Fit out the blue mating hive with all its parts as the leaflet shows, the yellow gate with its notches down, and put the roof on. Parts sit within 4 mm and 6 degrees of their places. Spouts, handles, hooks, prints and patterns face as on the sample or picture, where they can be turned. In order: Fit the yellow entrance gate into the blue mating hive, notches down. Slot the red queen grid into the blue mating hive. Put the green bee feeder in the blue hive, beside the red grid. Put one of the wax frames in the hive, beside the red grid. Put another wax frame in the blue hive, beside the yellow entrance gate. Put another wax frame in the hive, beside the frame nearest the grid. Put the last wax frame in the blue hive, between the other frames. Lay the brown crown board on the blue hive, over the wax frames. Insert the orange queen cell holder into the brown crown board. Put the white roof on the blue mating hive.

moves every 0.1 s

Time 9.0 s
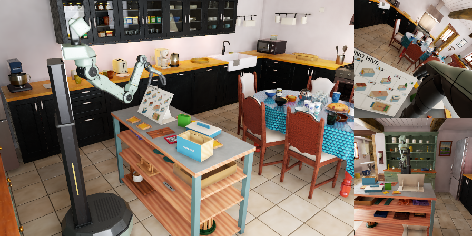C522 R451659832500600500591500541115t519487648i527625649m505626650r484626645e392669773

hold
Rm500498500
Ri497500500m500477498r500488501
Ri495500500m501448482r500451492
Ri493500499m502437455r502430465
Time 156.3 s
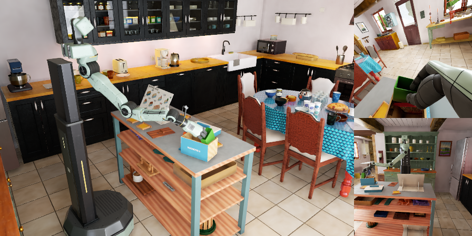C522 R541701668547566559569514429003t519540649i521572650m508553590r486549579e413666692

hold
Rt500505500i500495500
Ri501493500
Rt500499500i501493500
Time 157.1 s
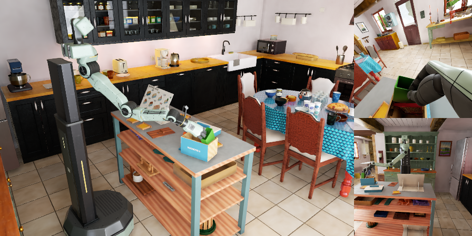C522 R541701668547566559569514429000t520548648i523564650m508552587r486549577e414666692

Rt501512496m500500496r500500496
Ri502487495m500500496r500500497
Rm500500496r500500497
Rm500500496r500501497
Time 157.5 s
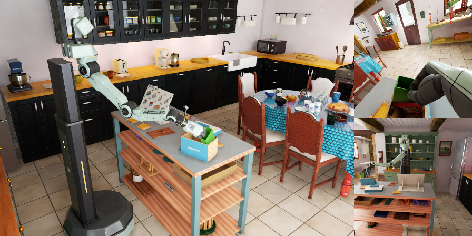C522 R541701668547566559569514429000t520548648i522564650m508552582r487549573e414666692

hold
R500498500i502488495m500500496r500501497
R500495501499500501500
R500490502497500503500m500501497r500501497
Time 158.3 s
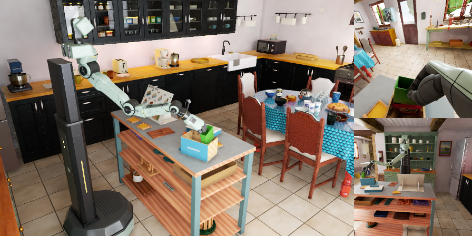C522 R542694670539579548568511427000t519548648i522564650m508553577r486551568e417663695

R504490507489500508500
R503492506491500507500
R503493505493500505500
R502497504495500503500
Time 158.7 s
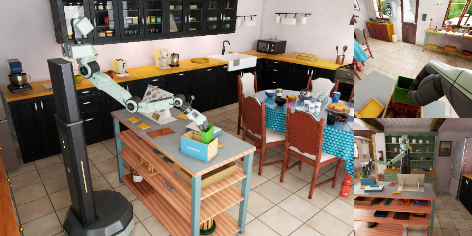C522 R543692672532587537567507426000t519548648i522564650m508553577r486551568e422659698

R501498502497500502500
hold
hold
hold
R500501501499499499500
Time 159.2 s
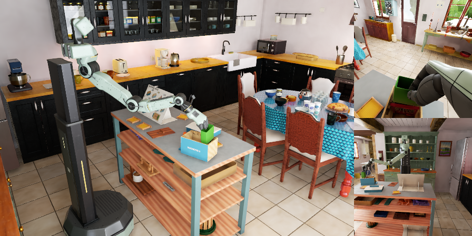C522 R543692672530588536567507426000t519548648i522564650m508553577r486551568e423658699

R500502502497499498500
R501502504495500499500
R502502505494500501500
R503503506494500502500
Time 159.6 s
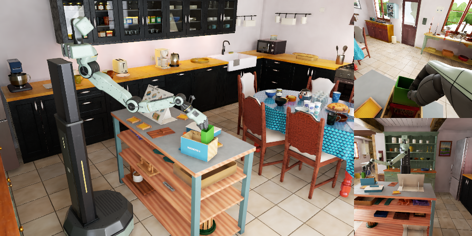C522 R544693673531590530567502426000t519548648i522564650m508553577r486551568e422660701

R502503505495500502500
R502504505496500502500
R501504504496500501500
R501505503497500501500
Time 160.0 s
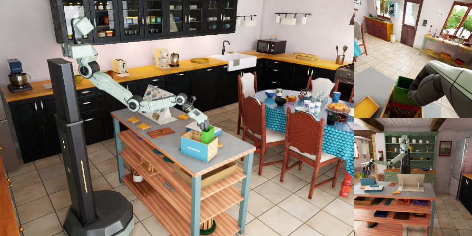C522 R545695675528593524567498426000t519548648i522564650m508553577r486551568e423659704

R501505502
hold
hold
hold
hold
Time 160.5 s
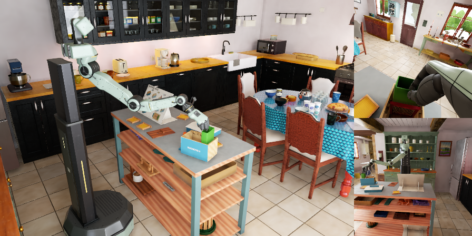C522 R545696675528593523567498426000t519548648i522564650m508553577r486551568e424659705

R500505501499500499500
R501511501498500498500
R500516501498500498500
R500517500498500499500
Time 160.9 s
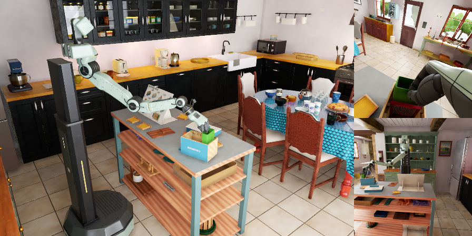C522 R545701676529593521567495426000t519548648i522564650m508553577r486551568e422661705

R500520500
R500523500
R500522500
R500517500
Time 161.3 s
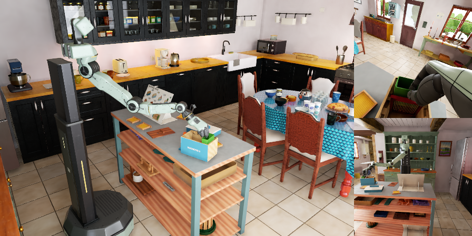C522 R546711675529594520567494426000t519548648i522564650m508553577r486551568e422662706

R500511500
R500507500
R500503500
hold
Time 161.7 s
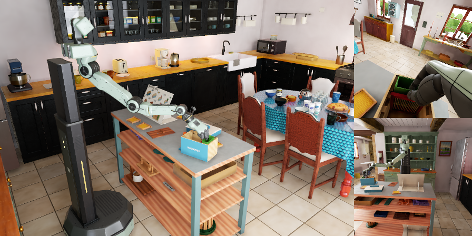C522 R546714675530593520567494426000t519548648i522564650m508553577r486551568e422662706

hold
Rt501506498i501494498
Rt499500500i500499500
Rt500499500i500501500
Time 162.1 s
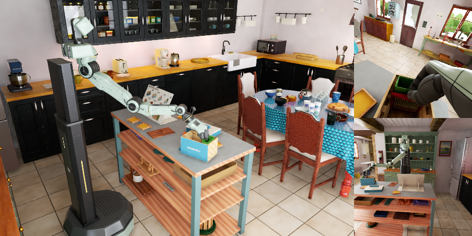C522 R546714675530593520567494426000t520548648i522566650m508553577r486551568e422662706

hold
Rt500498500i500500499
Ri500500499
Rt500494500i500503499
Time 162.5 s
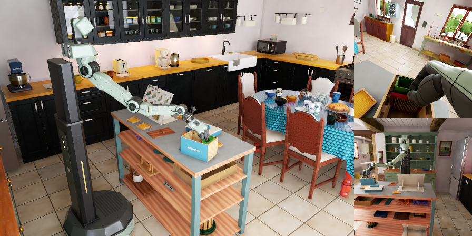C522 R546714675530593520567494426000t520547648i522567650m508553577r486551568e422662706

Ri500504500
R500501500t499493501
Rt499494501i499501500
R500497500
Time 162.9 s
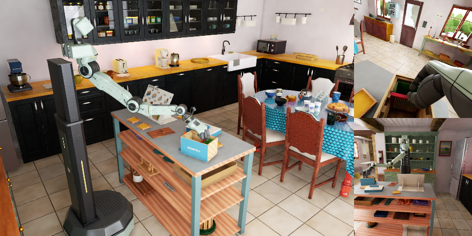C522 R546714675530593520567494426000t520543647i522571649m508553577r486551568e422662706

R500491500t499495501i500499500
R500486500t500499501i500500501m500500502r500499503
R500485500i500501501m500499506r500499506
R499490501m500499505r500499506
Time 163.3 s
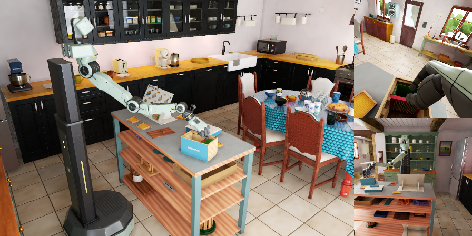C522 R546709675530593520567494426003t519540649i522571650m508553579r487550571e422662706

R500495500i500501500m500500508r500499507
Rm500500506r500499506
Rm500500506
Rr500500502
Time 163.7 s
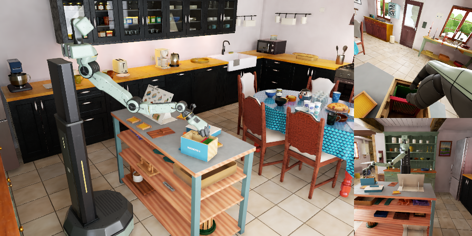C522 R546708675530593520567494426003t519540649i522572650m508552587r487548579e422662706

Rr500500501
hold
Rm500500501
hold
R500497501
R500493501
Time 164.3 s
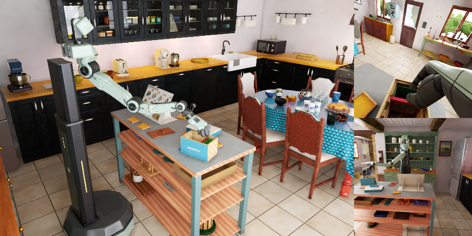C522 R546707675530593520567494426003t519540649i522572650m508552590r487548579e422662706

R500490500
R500491500
R500494500
hold
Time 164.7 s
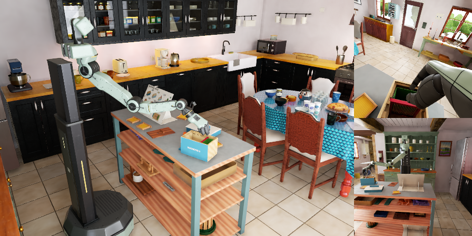C522 R546704675530593520567494426003t519540649i522572650m508552590r487548579e422662706

R500499500
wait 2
B500500497
B499500488
B498500476
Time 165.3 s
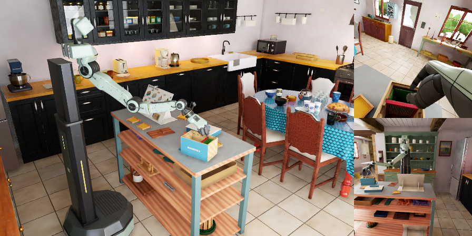C522 R545704670530594519565494425003t519540649i522572650m508552590r487548579e422662704

R499500498 B498500464
R499500497 B497500454
B497500447
R499499499 B497500443
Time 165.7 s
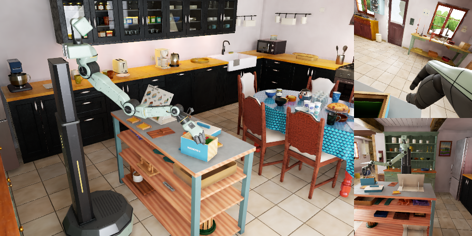C522 R534704637533593514554494416003t519540649i522572650m508552590r487548579e419661691

B496500442
B496500444
B497500449
B497500456
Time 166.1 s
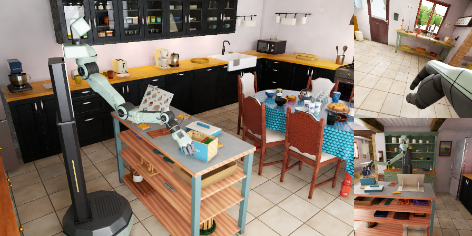C522 R517704602535593509539494408003t519540649i522572650m508552590r487548579e412662674

B498500466
R501500502 B499500478
B499500490
R502500503 B503500493
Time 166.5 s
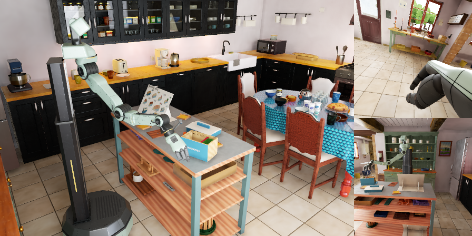C522 R510704592535593507534494406003t520540649i522572650m508552590r487548579e408662667

B513500483
R501500499 B523499469
R502502498 B531499458
B537499452
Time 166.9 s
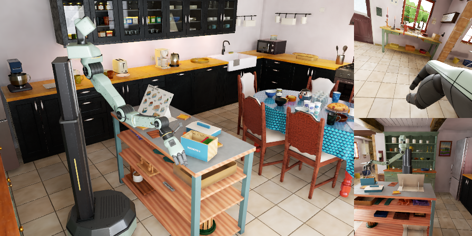C522 R507704576536593503524494403003t520540649i522572650m508552590r487548579e413661663

R500501500 B540498447
B539498445
B535498451
B529499460
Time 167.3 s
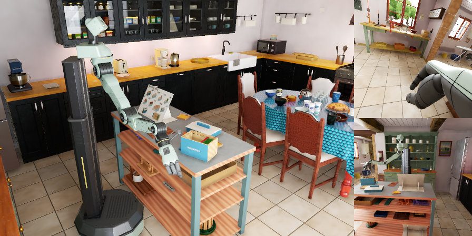C522 R499704552535594497508494400003t519540649i522572650m508552590r487548579e420662653

B521499472
R500499501 B512500485
R500498502
hold
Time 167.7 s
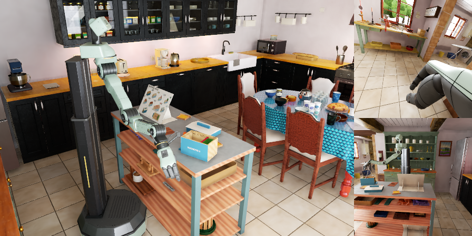C522 R497704547535593496504494400003t520540649i522572650m508552590r487548579e423661649

hold
hold
hold
hold
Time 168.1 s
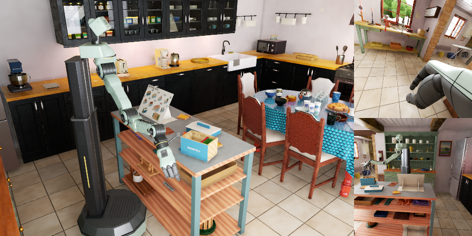C522 R497704546535593496504494400003t520540649i522572650m508552590r487548579e423662649

hold
hold
R501493504500499500500t500497500i499504500
R505487509500498501500t500494500i499507500
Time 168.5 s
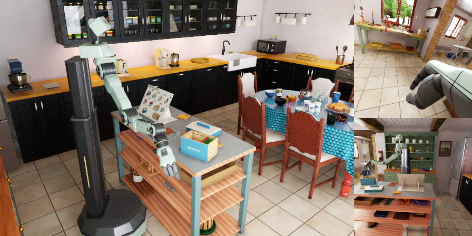C522 R497702548535593496505494400005t519538649i521574650m508552590r487548579e422662650

R512484522499495502500t500491500i499510500
R518483535499492503500t500491500i499508500
R524486546499489505500i499505500
R528489553499488505500
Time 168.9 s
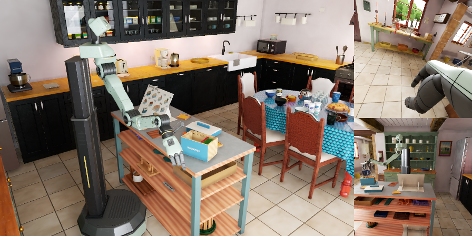C522 R506695564530595498518492402019t519529649i520583650m508552590r487548579e425667656

R529493555499488505500t500499500
R529496555499488505500
R529498556499488505500
R529499556499488505500
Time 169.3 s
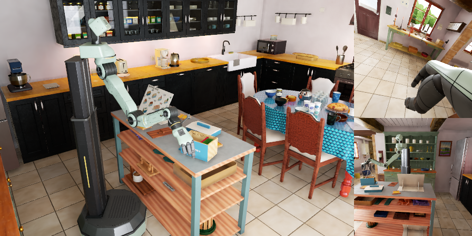C522 R518694589523597500536492407020t519528649i520583650m508552590r487548579e429673667

R529501556499489505500
R529502556500489504500
R529502556500489504500
R528502555499489504500
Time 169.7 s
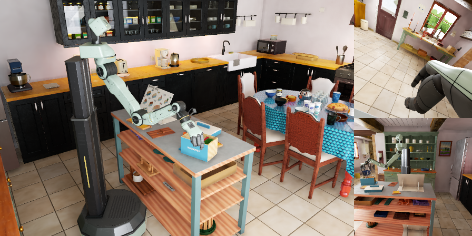C522 R530694614517599502551493414020t519528649i520583650m508552590r487548579e435675678

R528503555499489504500
R529504556499489505500
R529505555499489505500
R529506554499489504500
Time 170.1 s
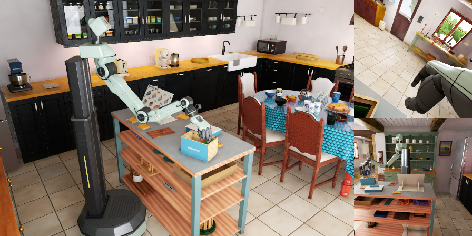C522 R543696639509600502565495425020t519528649i520583650m508552590r487548579e441675688

R528510554499488504500
R526512552499488504500
R523513545499490504500
R519514537499492503500
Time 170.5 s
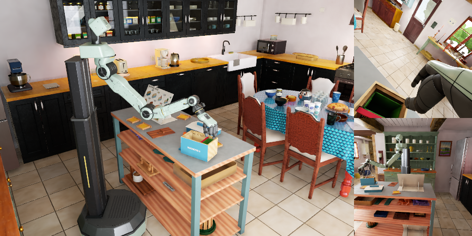C522 R553702661502600500577499436020t519528649i520583650m508552590r487548579e447673697

R514516527500493502500
R509515518500495501500
R504511509
R501507503
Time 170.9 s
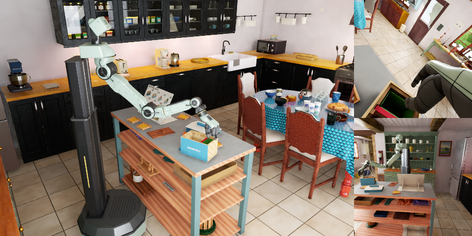C522 R557708668500600500581500441020t519528649i520583650m508552590r487548579e448672701

hold
hold
R500500499
hold
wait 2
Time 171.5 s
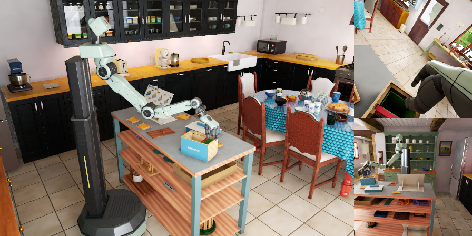C522 R557708668501600500581500441020t519528649i520583650m508552590r487548579e448672701

R501503502500499501500
R501507503
R501510502
R500513501
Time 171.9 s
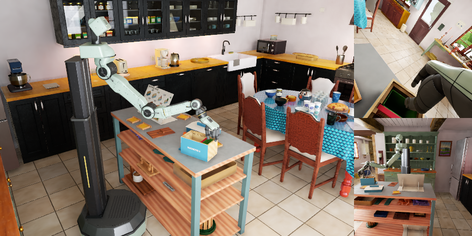C522 R557712669500600500581500442020t519528649i520583650m508552590r487548579e448672701

R499514500
R500513500
R500513500
R500513500
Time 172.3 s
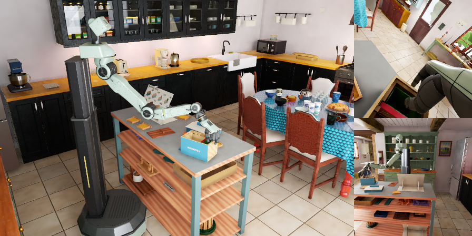C522 R557718669500600500581500442020t519528649i520583650m508552590r487548579e447673701

R500510500
R500507500
hold
hold
